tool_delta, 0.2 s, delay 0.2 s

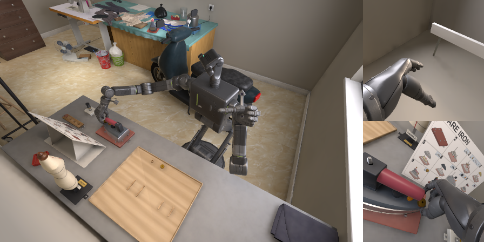R -526 983 879, 2 100 1, -59 2 -81, 14, tips 4 26 124, 26 65 125, 7 45 70, -10 42 62, -21 41 56. L 197 424 442, -80 -44 -40, -60 59 55, 96, tips 15 12 123, 21 -106 124, 4 -106 125, -13 -107 122, -28 -104 102. Base. Camera 1088, 2 74 67, 100 -3 0

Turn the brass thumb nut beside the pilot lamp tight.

R500500500500500500486t507521498i497480495m500500499r500500499l500500500 L500500500 B500500500
